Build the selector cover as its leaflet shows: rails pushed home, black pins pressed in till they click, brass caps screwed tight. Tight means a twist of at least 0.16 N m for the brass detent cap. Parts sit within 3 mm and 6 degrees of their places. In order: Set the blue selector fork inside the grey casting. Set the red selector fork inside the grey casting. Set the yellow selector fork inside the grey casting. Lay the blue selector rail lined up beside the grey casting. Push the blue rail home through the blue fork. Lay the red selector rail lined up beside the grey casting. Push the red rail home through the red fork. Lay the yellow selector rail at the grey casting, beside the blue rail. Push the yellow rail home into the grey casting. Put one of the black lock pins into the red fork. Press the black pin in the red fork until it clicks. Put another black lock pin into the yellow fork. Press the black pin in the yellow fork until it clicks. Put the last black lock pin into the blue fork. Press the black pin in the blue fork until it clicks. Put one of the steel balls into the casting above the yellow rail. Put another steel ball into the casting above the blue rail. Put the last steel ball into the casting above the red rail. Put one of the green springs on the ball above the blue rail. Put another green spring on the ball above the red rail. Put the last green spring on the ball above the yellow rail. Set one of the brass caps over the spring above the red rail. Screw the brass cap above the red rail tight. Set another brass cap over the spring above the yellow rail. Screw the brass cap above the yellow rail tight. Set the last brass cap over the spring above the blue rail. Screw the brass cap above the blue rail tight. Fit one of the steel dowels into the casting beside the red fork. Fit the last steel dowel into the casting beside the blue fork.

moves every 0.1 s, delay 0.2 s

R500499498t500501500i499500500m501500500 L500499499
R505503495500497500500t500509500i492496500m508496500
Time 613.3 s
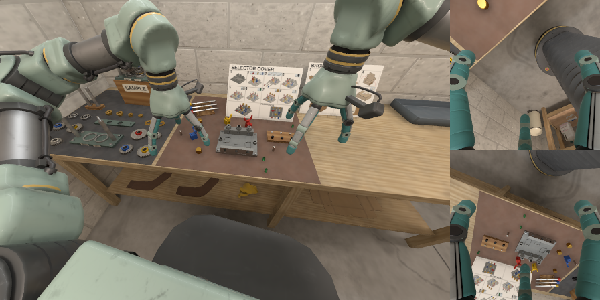C547 R552563324500600500403500526142t500418647i571541647m429541647e608521285 L467575333500600500597500474142t500582647i571459647m429459647e400535323 E515546

R513509490500491500500t500512500i490494500m510494500
R526520482500482500500t500511500i491494500m509494500
R539530474500473500500t500508499i491495499m509495499 L501498498
R549540467500466500500t500506500i491495500m509495500
R556545463500461500500t500505500i491495500m509495500
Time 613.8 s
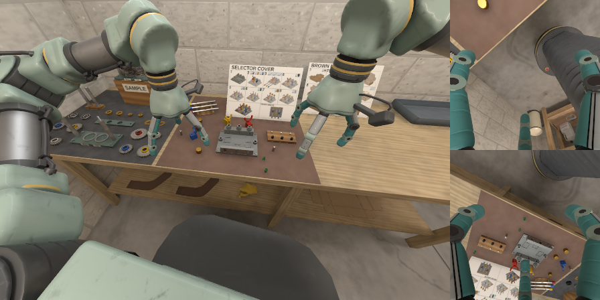C547 R557567321500600500401500515122t500431647i560534647m440534647e612523283 L467575333500600500597500474142t500582647i571459647m429459647e400535323 E515546

R558548460500459500500t500506500i490494500m510494500
R559548460500458500500t500507500i490494500m510494500
R557547461500459500500t500508500i490494500m510494500
R554545463500460500500t500508500i490494500m510494500 L500499499
R546538468500466500500t500508500i490494500m510494500
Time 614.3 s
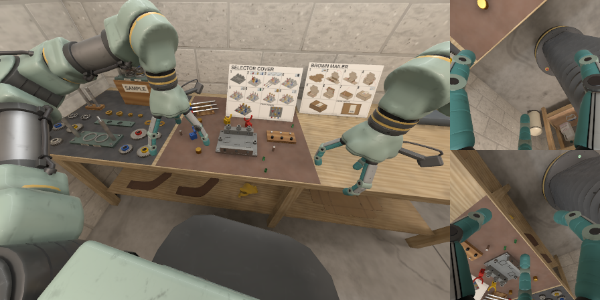C547 R579586307500600500408500462092t500441647i545526647m455526647e630534264 L467575333500600500597500474142t500582647i571459647m429459647e400535323 E515546

R535529475500474500500t500508500i490494500m510494500
R522518483500483499500t500509500i489494500m511494500
R511509491t500512500i489494500m511494500
R503503496500496499500t500512500i489494500m511494500
R500500499t500512500i489493500m511493500
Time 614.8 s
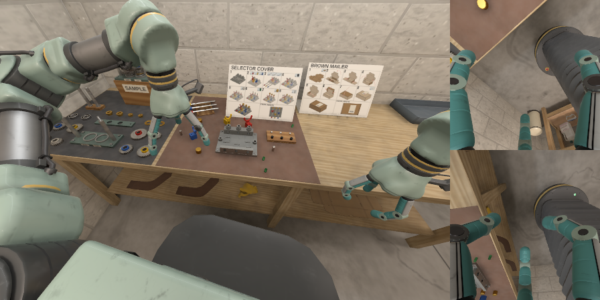C547 R594599297499600500429500430064t500453647i532518647m468518647e641543244 L467575333500600500597500474142t500582647i571459647m429459647e400535323 E515546

Rt500512500i495497500m505497500
Rt500513500i495497500m505497500
Rt500512500
Rt500512495i482490491m518490491
R499497499t500503500i499499500m501499500
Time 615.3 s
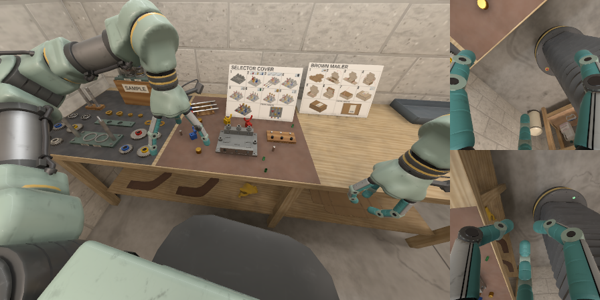C547 R595600296500600500432500427030t500475647i519511647m481511647e641544243 L467575333500600500597500474142t500582647i571459647m429459647e400535323 E515546

Rt500500501
R499497498i507504503m493504503
hold
Ri501501500
hold
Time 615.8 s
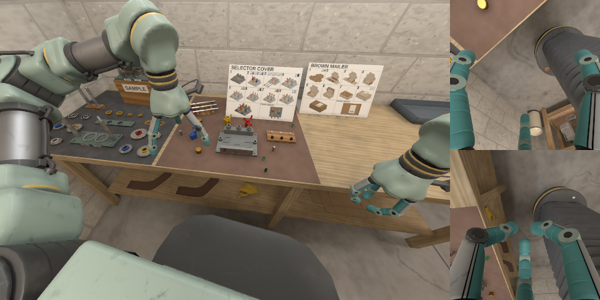C547 R595600296500600500431500427022t500480647i516509646m484509646e641543243 L467575333500600500597500474142t500582647i571459647m429459647e400535323 E515546

hold
B500501499
B501506493
B502515483
B505526471
B507536460
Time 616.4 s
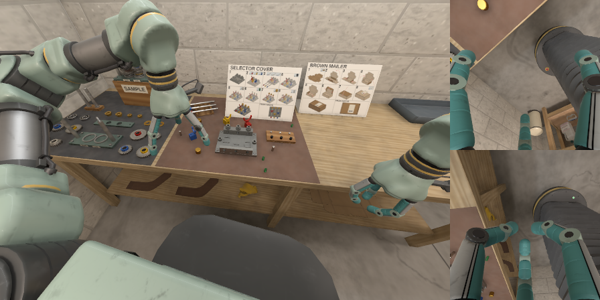C547 R595600296500600500431500427022t500480647i516510646m484509646e641543244 L467574333500600500597500474142t500582647i571459647m429459647e399535323 E515546

B509545449
B510553440
B513560432
B514565426
B515568422
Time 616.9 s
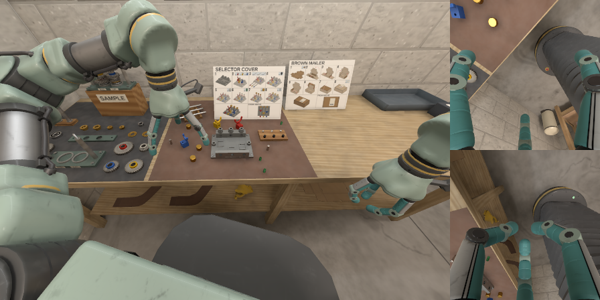C547 R594600296500600500431500427022t500480647i516510646m484509646e643543246 L467575333500600500597500474142t500582647i571459647m429459647e400535320 E515546

R499499501 B516570420
B517571419
B516570420
B515566424
B513562429
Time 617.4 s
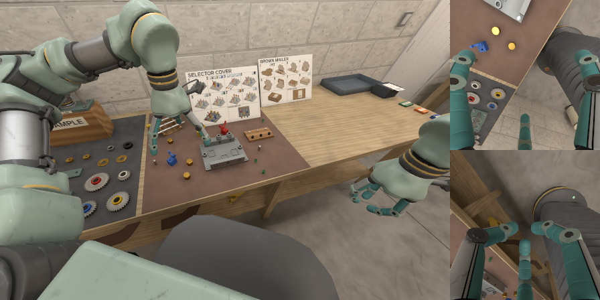C547 R595600296500600500431500427022t500480647i516510646m484509646e644543246 L467575333500600500597500474142t500582647i571459647m429459647e401535320 E515546

B512556436
B510549444
B508541453
B506532464
B504522476
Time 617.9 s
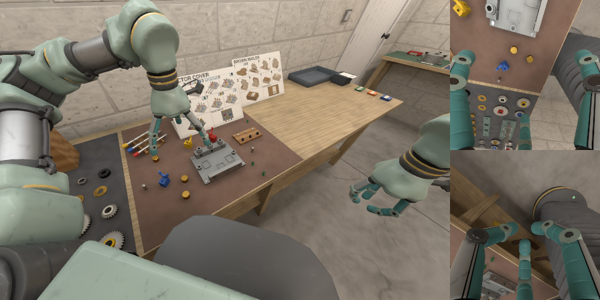C547 R595599296500600500431500427022t500480647i516510646m484509646e644543244 L467575333500600500597500474142t500582647i571459647m429459647e402535321 E515546

B502511488
hold
hold
hold
hold
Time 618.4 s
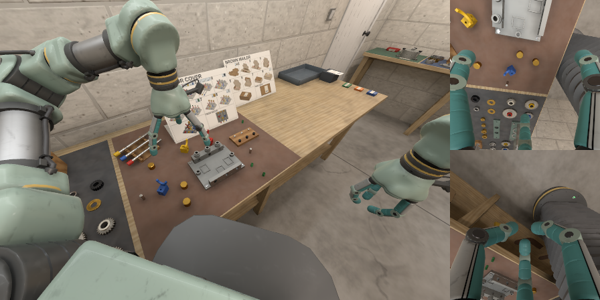C547 R595599295500600500431500427022t500480647i516510646m484509646e642543242 L468575333500600500597500474142t500582647i571459647m429459647e401535323 E515546

hold
L499504510500496500500t500498500i498501500m502501500
L502509521500491500500t500490500i491505500m509505500
L506518538500484500500t500488500i490506500m510506500
L509525552500478500500t500490500i490506500m510506500
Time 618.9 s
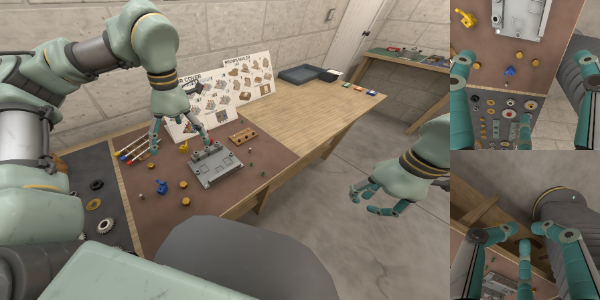C547 R595599296500600500431500427022t500480647i516510646m484509646e641543243 L467575334500600500597500476142t500580647i569460647m431460647e400535323 E515546

L510530563500474500500t500493500i491505500m509505500
L510533570501471500500t500494500i490506500m510506500
L511534572501470500500t500495500i490506500m510506500
L511535573501469500500t500494500i490505500m510505500
L511534573501469500500t500493500i490506500m510506500
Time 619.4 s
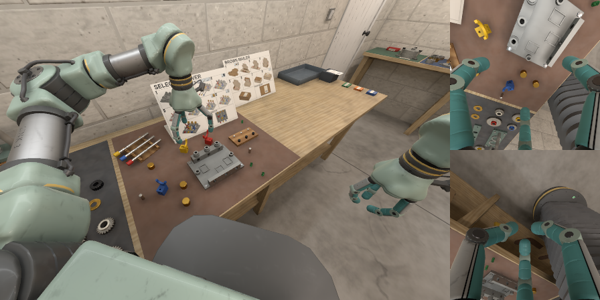C547 R595600296500600500431500427022t500480647i516510646m484509646e641543243 L471586357500600499600500508109t500565647i553469647m447469647e406540328 E515546

L511534573501470500500t500492500i490506500m510506500
L511533571501471500500t500492500i490506500m510506500
L510531565502473500500t500491500i490506500m510506500
L507529548502477501500t500491500i489506500m511506500
L504527530502482500500t500491500i489506500m511506500
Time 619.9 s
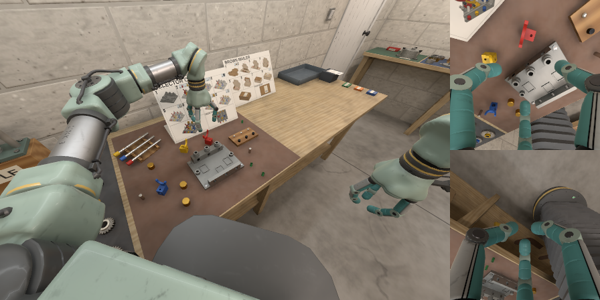C547 R595600296500600500431500427022t500480647i516510646m484509646e641543242 L475599384500600499590500544082t500555647i540477647m460477647e424547336 E515546

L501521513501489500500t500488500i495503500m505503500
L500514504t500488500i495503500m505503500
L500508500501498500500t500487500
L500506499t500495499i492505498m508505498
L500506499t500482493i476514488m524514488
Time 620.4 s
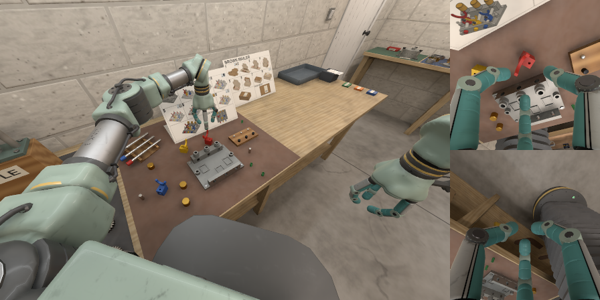C547 R595600295500600500431500427022t500480647i516510646m484509646e641543242 L477610397500600500577500564050t500537647i527484647m473484647e437553339 E515546

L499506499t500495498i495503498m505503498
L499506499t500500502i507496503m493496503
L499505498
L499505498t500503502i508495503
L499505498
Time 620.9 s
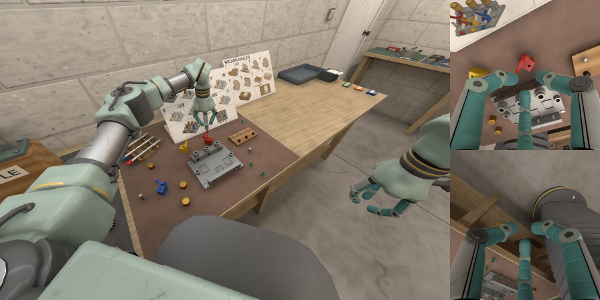C547 R595600296500600500431500427022t500480647i516510646m484509646e641543242 L477612397500600500576500565033t500527646i520489645m480489645e437555339 E515546

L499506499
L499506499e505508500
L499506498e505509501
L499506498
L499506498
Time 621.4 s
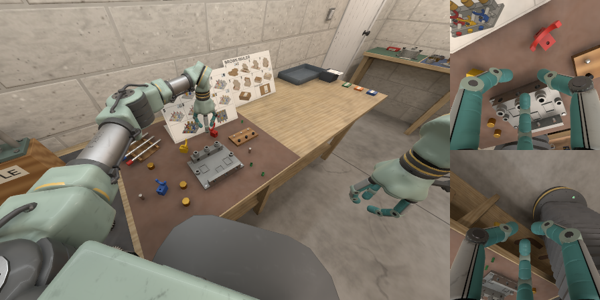C547 R595599295500600500431500427022t500480647i516510646m484509646e641543242 L477615397500600500576500565041t500529647i525486647m475486647e437557339 E515546

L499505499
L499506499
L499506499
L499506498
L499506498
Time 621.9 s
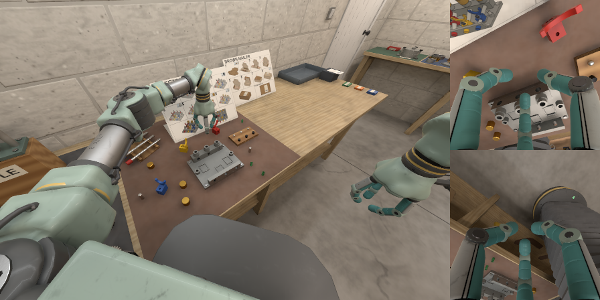C547 R595598295500600500431500427022t500480647i516510646m484509646e641543242 L477617397500600500576500565041t500529647i525486647m475486647e437558339 E515546

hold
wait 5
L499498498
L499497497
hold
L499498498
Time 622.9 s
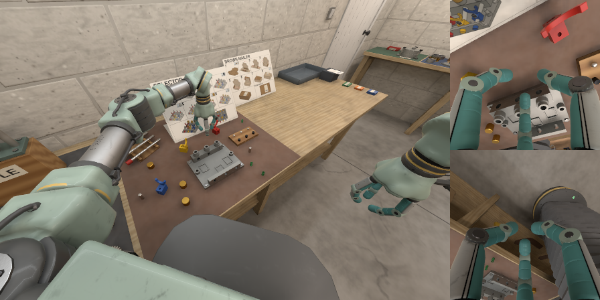C547 R595598296500600500431500427022t500480647i516510646m484509646e641543242 L477619397500600500576500565041t500529647i525486647m475486647e436560339 E515546

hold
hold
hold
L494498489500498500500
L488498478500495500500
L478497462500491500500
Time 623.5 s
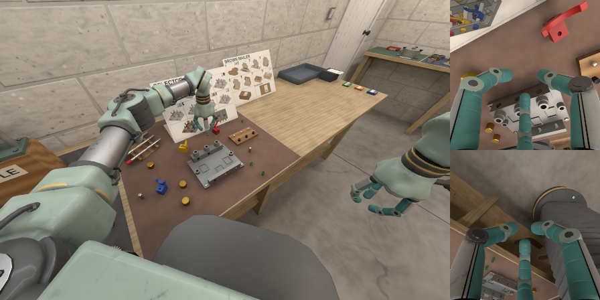C547 R595598296500600500431500427022t500480647i516510646m484509646e641543242 L477619397500600500576500565041t500529647i525486647m475486647e436560339 E515546

L470496449500488500500
L464495438500486499500
L461495432499484499500
L460495430499483499500
L460495430499483500500
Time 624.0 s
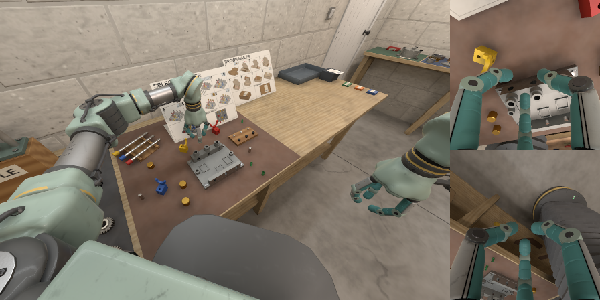C547 R595598295500600500431500427022t500480647i516510646m484509646e641543242 L468618380500600501567499574041t500529647i525486647m475486647e417561334 E515546

L461495430499483500500
L461496429499484500500
L461495429499484500500
L461495430499484500500
L462496433499484500500
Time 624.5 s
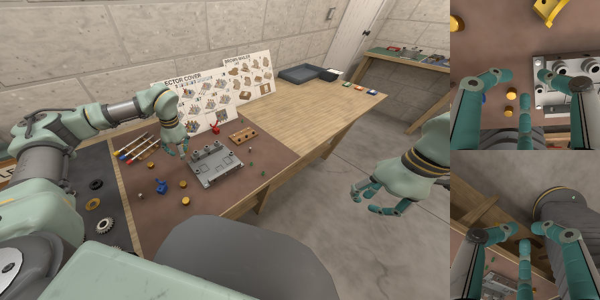C547 R595598296500600500431500427022t500480647i516510646m484509646e641543242 L452617352500600501548499588041t500529647i525486647m475486647e392563320 E515546

L465497438499485500500
L474504453499487500500
L484510469499490500500
L492511485
hold
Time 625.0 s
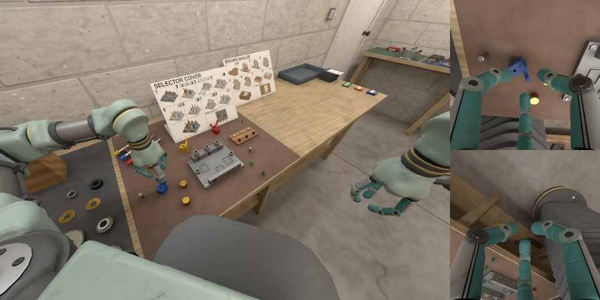C547 R595598296500600500431500427022t500480647i516510646m484509646e641543243 L439616329501600501529499596041t500529647i525486647m475486647e375562302 E515546

L499502498
hold
hold
hold
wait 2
L501499500
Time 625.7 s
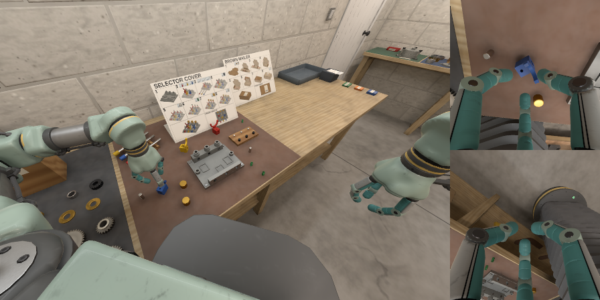C547 R595598296500600500431500427022t500480647i516510646m484509646e641543243 L437619326500600500525500597041t500529647i525486647m475486647e372562298 E515546

hold
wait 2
L500509498
L500519498500499500500
L500529498
L500532498
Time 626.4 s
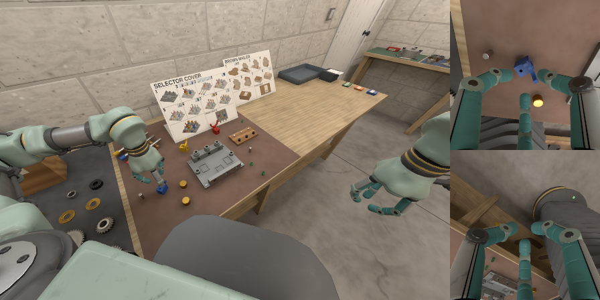C547 R595598296500600500431500427022t500480647i516510646m484509646e641543243 L438619326500600500525500597041t500529647i525486647m475486647e372562299 E515546

L500529499
L500523499
L500514499
hold
hold
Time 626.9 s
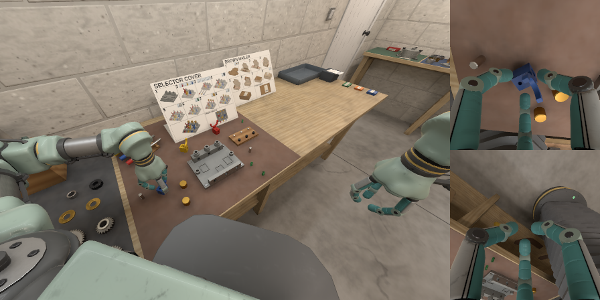C547 R595598296500600500431500427022t500480647i516510646m484509646e641543243 L438631326500600500524500597041t500529647i525486647m475486647e373567298 E515546

Lt500495500i496503500m504502500
Lt500494500i495503500m505503500
Lt500494500m505503500
Lt500494500i495503500m505503500
Lt500497500i495503500m505503500
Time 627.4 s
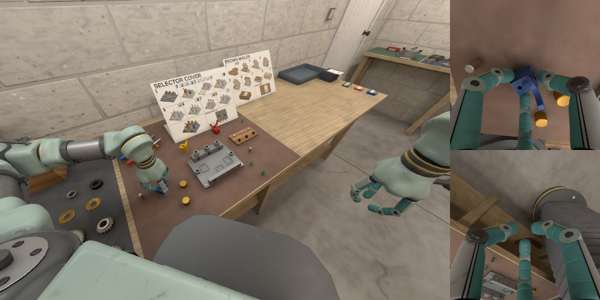C547 R595598296500600500431500427022t500480647i516510646m484509646e641543243 L438633326501600500524500597037t500526647i523487647m477487647e373567298 E515546

Lt500498499i498501499m503501499
Lt500494497i493503496m508504496
Lt500490495i488506493m513507493
Lt500489495i485508493m515508492
hold
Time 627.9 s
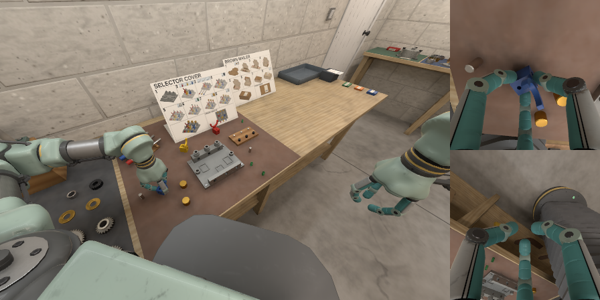C547 R595598296500600500431500427022t500480647i516510646m484509646e641543243 L438633326500600500524500597027t500521646i519489647m481490647e373567298 E515546

hold
L500488499t500492497i486506494
L502477500500499500500m515506493
L513468506501493500500
L526467514503486499500
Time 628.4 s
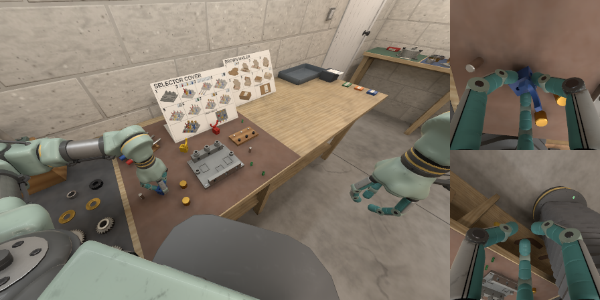C547 R595598296500600500431500427022t500480647i516510646m484509646e641543243 L438632326500600500524500597024t500519645i519491646m482491646e373567298 E515546

L544474524504480498500
L556483531504478497500i485505493
L564489535504477497500
L567492537504477497500
L568492537504476496500
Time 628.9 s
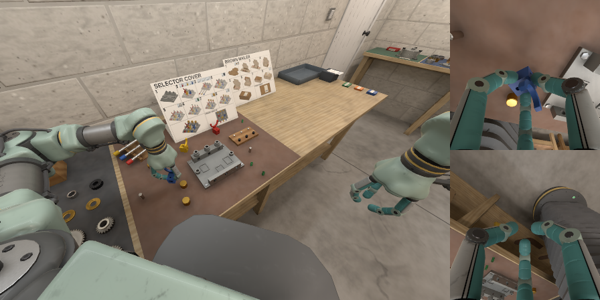C547 R595598296500600500431500427022t500480647i516510646m484509646e641543243 L449622333502600503506497600024t500519646i519491646m482491646e381568309 E515546

L568493537504476496500
L567492537504477495500i485505493m516505493
L567493536504477495500
L566493536504477495500e564501527
L564494535504477495500e561495523
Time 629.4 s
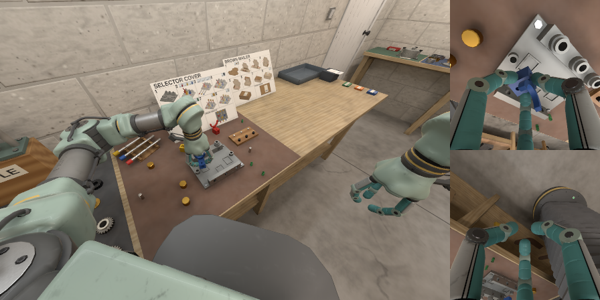C547 R595598296500600500431500427022t500480647i516510646m484509646e641543243 L479619349505599510470492595024t500518645i518490646m482490646e405573327 E515546

L552501529503480495500e549496516
L538510521503483495500e536503509
L521519511502489497500t500493497i484504493e519508503
L509522505e508508500
L501516501e503504500
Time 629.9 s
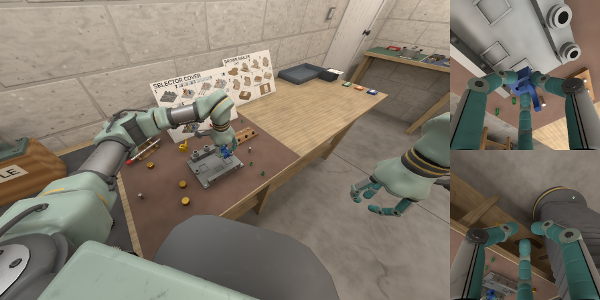C547 R595599296500600500431500427022t500480647i516510646m484509646e640543242 L501620362508599515444491582024t500518645i519490646m482490646e427572336 E515546

L499508499
hold
hold
Lt500494498m516504493
hold
hold
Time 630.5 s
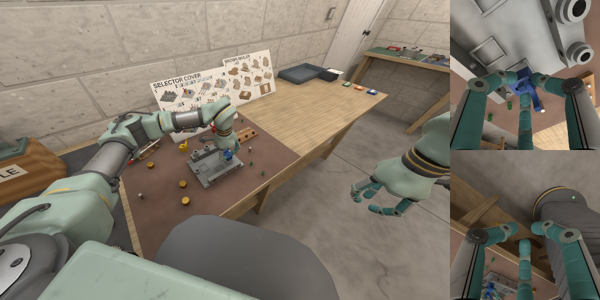C547 R595598296500600500431500427022t500480647i516510646m484509646e641543242 L502625363508598516441491581024t500518645i518490646m482490646e429574336 E515546

hold
L498498499
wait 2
L498501499
L498503499
L498505499
L498504499
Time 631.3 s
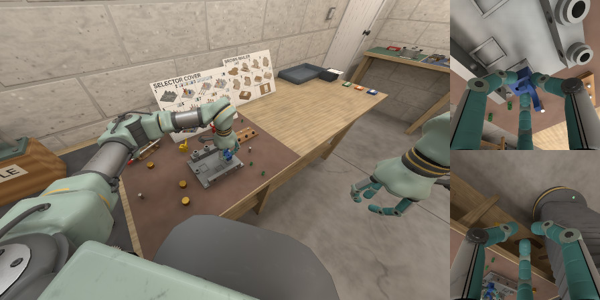C547 R595598296500600500431500427022t500480647i516510646m484509646e641543242 L502625363508598516442491581024t500518646i518490646m482490646e429574336 E515546

L498503498t500495498i484503493
hold
L499501496
L499500496t500496498m517504492
L500501498495500501500
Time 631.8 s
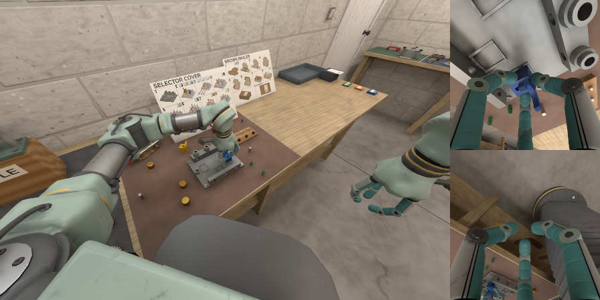C547 R595598296500600500431500427022t500480647i516510646m484509646e641543242 L502628362508598516442491581024t500518646i518489646m482490646e429575335 E515546

L500501501490500503500
L501503504485500504500i483504492
L501503505485500505500
L500502504489500503500
L500500502i484503493
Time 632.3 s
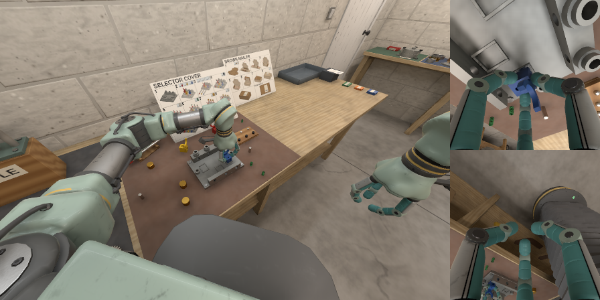C547 R595598296500600500431500427022t500480647i516510646m484509646e641543242 L502629362505599508442496581024t500518646i518489646m482490646e431575336 E515546

hold
L499499499499500500500
hold
hold
Lt500497499m518503493
